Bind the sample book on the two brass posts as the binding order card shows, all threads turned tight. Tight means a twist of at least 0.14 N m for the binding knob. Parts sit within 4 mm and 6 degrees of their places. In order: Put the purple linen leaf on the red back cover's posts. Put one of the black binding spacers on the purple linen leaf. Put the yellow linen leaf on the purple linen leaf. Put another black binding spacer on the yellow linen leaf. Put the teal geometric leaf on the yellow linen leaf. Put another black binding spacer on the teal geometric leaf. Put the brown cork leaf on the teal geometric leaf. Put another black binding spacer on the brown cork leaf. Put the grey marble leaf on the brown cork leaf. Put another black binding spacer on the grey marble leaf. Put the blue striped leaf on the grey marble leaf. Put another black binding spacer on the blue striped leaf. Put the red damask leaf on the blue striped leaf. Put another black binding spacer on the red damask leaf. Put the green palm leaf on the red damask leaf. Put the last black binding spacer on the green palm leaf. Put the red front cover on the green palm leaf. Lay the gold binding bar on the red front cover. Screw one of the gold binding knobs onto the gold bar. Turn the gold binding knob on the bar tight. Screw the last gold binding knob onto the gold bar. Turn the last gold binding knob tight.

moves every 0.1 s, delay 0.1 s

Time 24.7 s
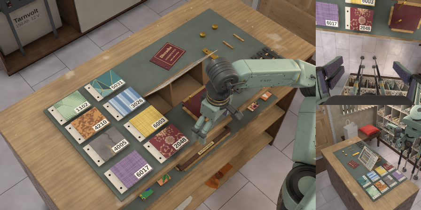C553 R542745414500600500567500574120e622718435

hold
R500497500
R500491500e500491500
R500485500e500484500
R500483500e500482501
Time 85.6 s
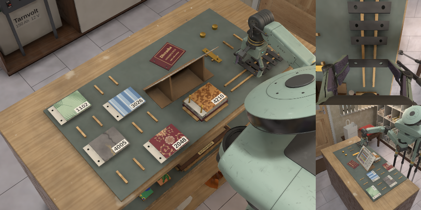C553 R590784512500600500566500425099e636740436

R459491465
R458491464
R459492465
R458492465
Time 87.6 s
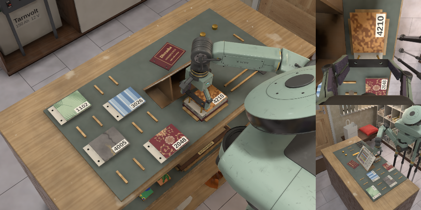C553 R535776466500600500566500425099e622723446

R500516500
R500522500
R500523500500500501500
R500520500
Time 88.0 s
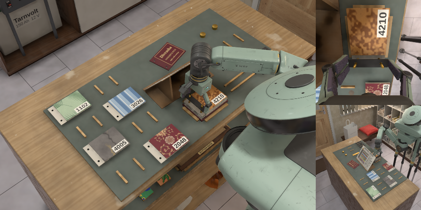C553 R534783466500600500566500425099e623726447

R500513500
R500506500500500500510
R500503500499500500508
hold
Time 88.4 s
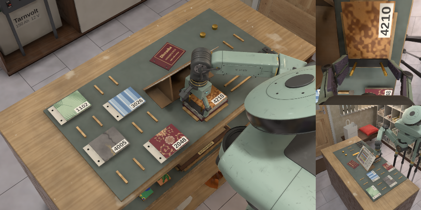C553 R534788466499600500566500425105e623729448

R500501500500500500500
hold
hold
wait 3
R496493496
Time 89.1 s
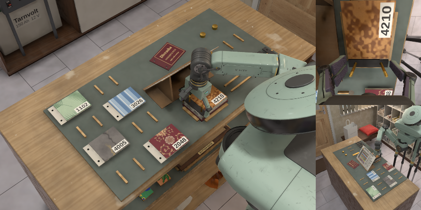C553 R534788466499600500566500425108e623729448

R490487491
R478485481e481493514
R466488472e470497525
R457494469e459495530
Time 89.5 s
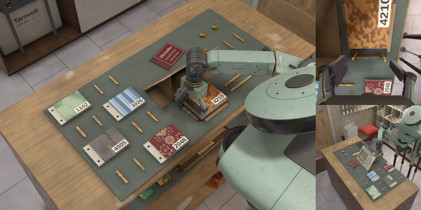C553 R526783459499600500566500425108e616726453

R454498472e451502534
R450500474e444501533
R448502475e440505531
R448503476e437505526
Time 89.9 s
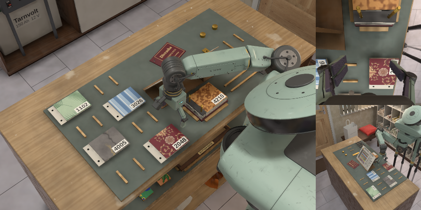C553 R509782450500600500566500425108e601726464

R449502477e439502519
R450502477
R449502476e438500508
R449502477e438510507
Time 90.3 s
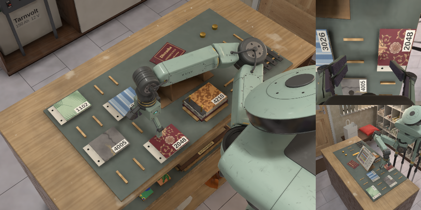C553 R488783440500600500566500425108e575725472

R449502478e440509502
R449502477
R449502477
R450503477
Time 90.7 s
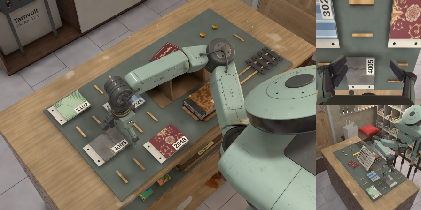C553 R464784429501600500566499425108e543727472

R453506479
R465510485
R479512492
R491508497
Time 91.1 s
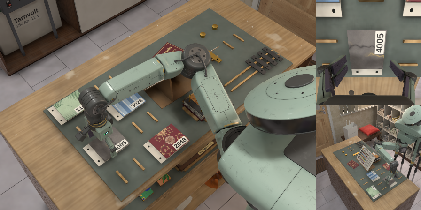C553 R450787423501600500566499425107e529728468

hold
hold
hold
R500506501
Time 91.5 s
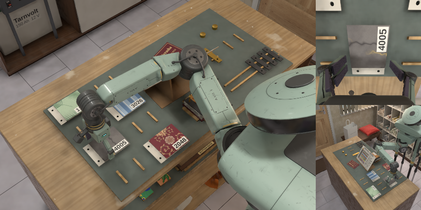C553 R448789422500600500566500425108e527729467

R500511501
R500512501
R500508501500499500482
hold
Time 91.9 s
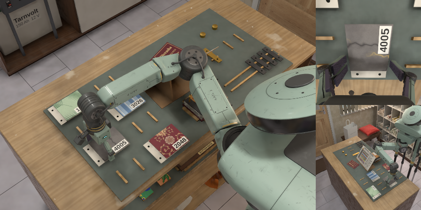C553 R448792423500600500566500425108e527730468

hold
hold
hold
hold
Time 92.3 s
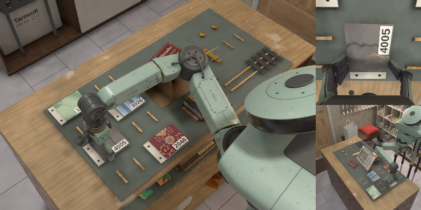C553 R448793423500600500567500425100e527731468

hold
R501490500
R503480501
R512468505
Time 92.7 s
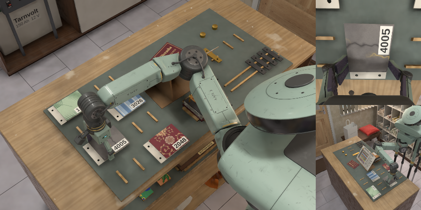C553 R448790423500600500567500425099e527730468

R523464511
R537471518
R546484522500500499500
R551493525
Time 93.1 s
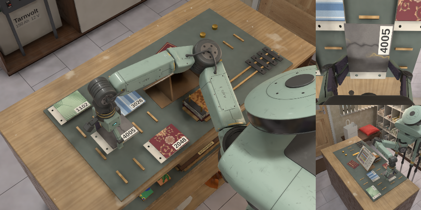C553 R460778428499600500567501425099e537725469

R553496525
R553496525
R553496526
R552496527
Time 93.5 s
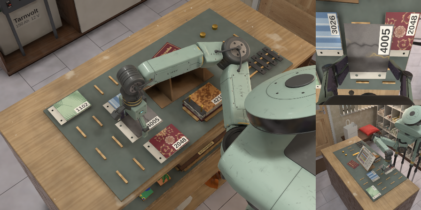C553 R481776438499600500567501426099e561725473

R552496528
R551496529
R551496529
R552497529e559503479
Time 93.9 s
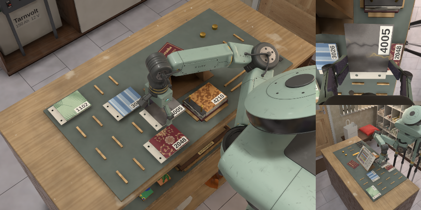C553 R505774451499600500567501426099e591732470

R551496529e557497473
R551496529e555491466
R550496529e550499467
R550498530e546499465
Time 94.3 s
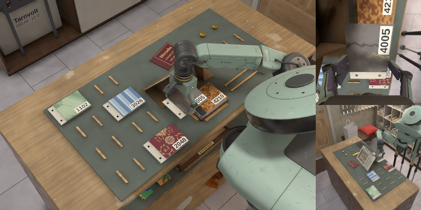C553 R523773461499600500567500426099e609731461

R546500528e536499468
R536505524e526501476
R523507517
R510506509
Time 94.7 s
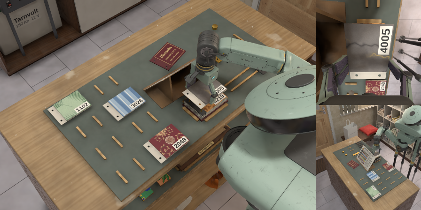C553 R541774472499600500567500426099e626732447

hold
R500500500
R500500500500499500500
R500500500
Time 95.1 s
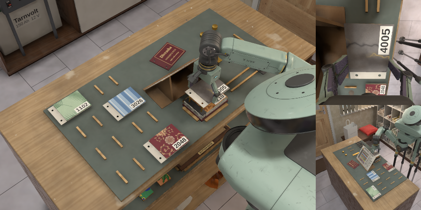C553 R542774472500600500567500426099e626733447

hold
hold
R499502499
R499504499500500499500
R499506500
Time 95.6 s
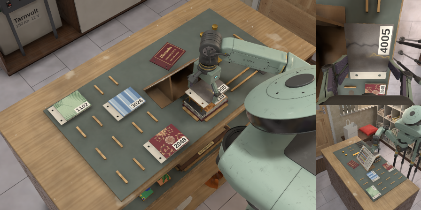C553 R542775472500600500567500426099e626733447

R500508500
R500515500
R500520500
R500521500
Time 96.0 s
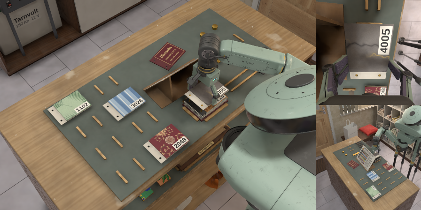C553 R541780472501600500567499426099e626736448

R500519500
R500512500
R500506500501500500510
R500502500501500500508
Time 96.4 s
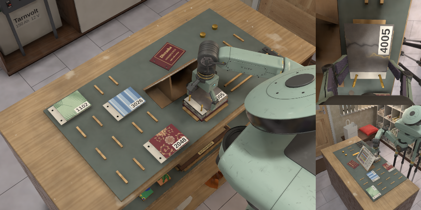C553 R541786472501600500567499426099e627738448

hold
R500501500
hold
hold
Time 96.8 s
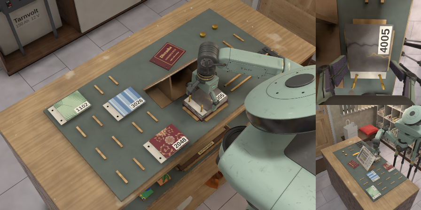C553 R541787472501600501567500426107e627739448

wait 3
R505493504
R511486510
R524485521e510489484
R535489531499501500500e515486477
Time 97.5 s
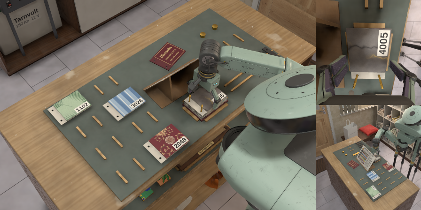C553 R544784474501600501567500426107e628738447

R543495538e516494478
R545499539
R545503538
R546504538501501500500e508500488
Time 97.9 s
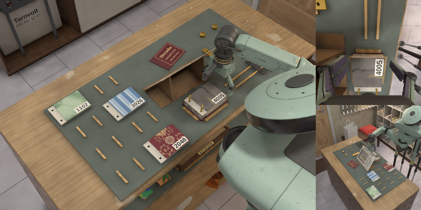C553 R559781488500600499567500426107e634736439

R545504538e505490488
R546504539
R545504538
R545505538
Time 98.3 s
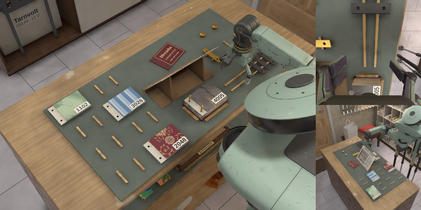C553 R578783503499600500566500425107e636735435

R545506538
R541508535500501499500
R531511527
R519513517
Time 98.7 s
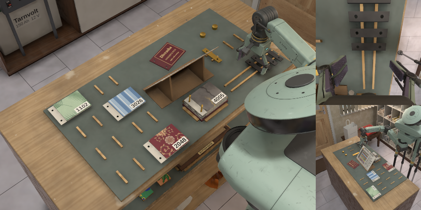C553 R597785518499600499566500425107e635738438

R508510508
hold
hold
R500500500501500500500
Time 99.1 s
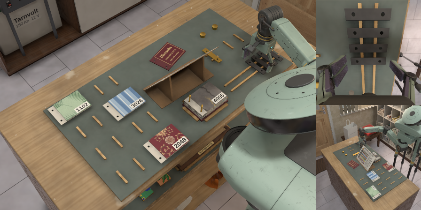C553 R602789523500600499565499424107e634741440

R500500500
hold
R498505499500499500500
R498510499
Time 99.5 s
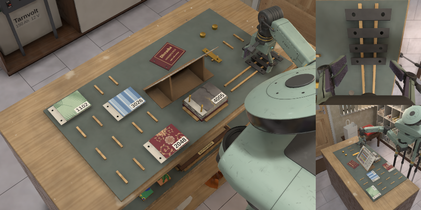C553 R602789523500600500565500424107e635741439

R499512499
R500508500501500500482
hold
R500500500
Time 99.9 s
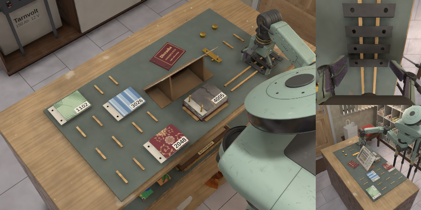C553 R602793522500600500566500425107e635743439

hold
hold
hold
hold
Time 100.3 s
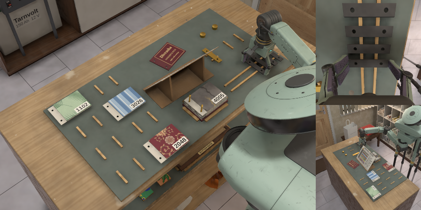C553 R602793522500600501566501425100e635743439

hold
R499490499
R496480496
R485474487
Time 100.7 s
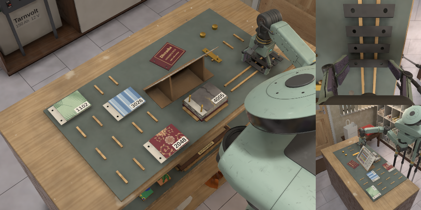C553 R601790522500600501566501425099e635742439

R473476476
R462481468499500500500
R457487464
R454491461
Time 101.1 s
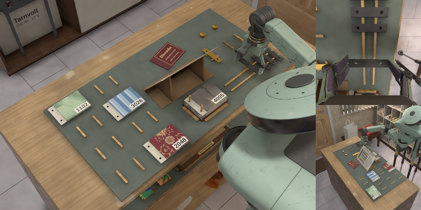C553 R589781512500600501566501425099e636736436

R455492461
R453492460
R453491461
R453491461
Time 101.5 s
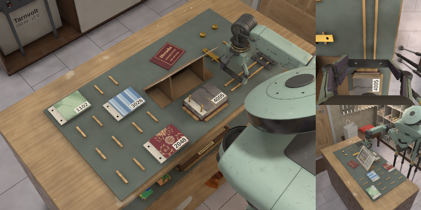C553 R571778496501600501566500425099e636732434

R454491461e488483507
R454492461e486482509
R454492461e483482511
R454493462499500501500e481487516
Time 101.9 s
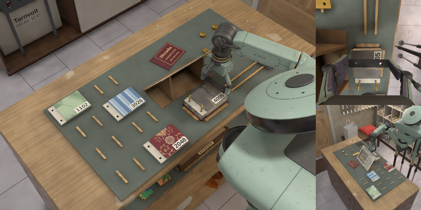C553 R552774481501600501566500425099e631726437

R456496463e480500524
R465501471e483506524
R477506480
R488505490
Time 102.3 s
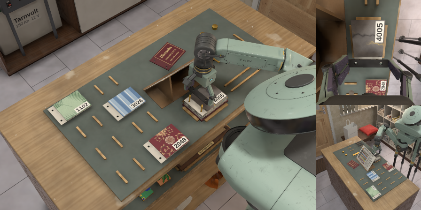C553 R536774468501600501566500425099e624724445

hold
R499501500
hold
hold
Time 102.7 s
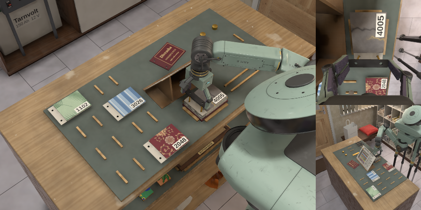C553 R535775466500600500566500425099e622724447

hold
R500501501
R500504501
R500509500
R500514500
R500520500
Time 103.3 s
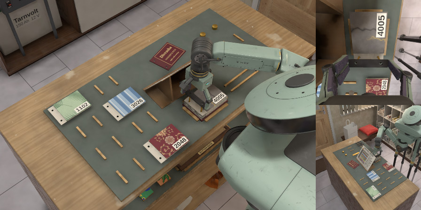C553 R535777466500600500566500425099e622725447

R500524500
R500520500
R500512500500500500510
R500505500500500500508
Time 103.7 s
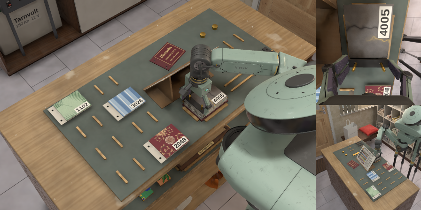C553 R535785466500600500566500425099e623728448

R500502500
hold
R500500500
hold
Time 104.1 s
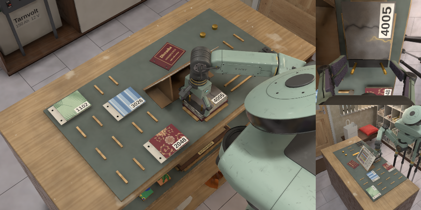C553 R534786466500600500566500425108e623729449

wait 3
R496493496
R490487491
R478486481
R467489472e472497523
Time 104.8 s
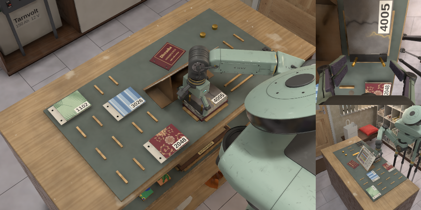C553 R532783464500600500566500425108e621727449

R458494468e462498530
R454499469e453503534
R451502475e446502533
R449503482e444500528
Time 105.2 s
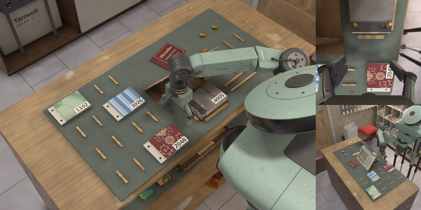C553 R515781452501600500566500425108e607725460

R447504495
R447504508500500501500e447506520
R450504521e452517518
R451504528e455519515
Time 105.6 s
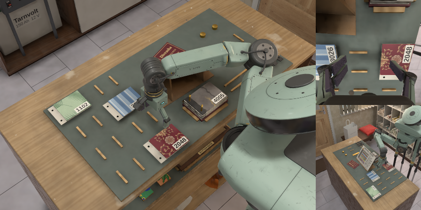C553 R493782451501600500566499425108e584725470

R453504532e459511509
R454504532e460504504
R455506531e461505502
R457508529
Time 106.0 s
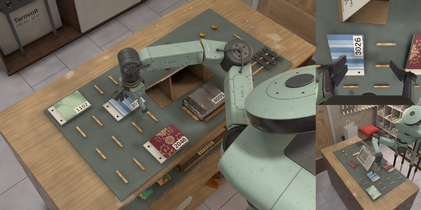C553 R474784463501600499566499425108e565730475

R468511521
R479512513
R491509506
hold
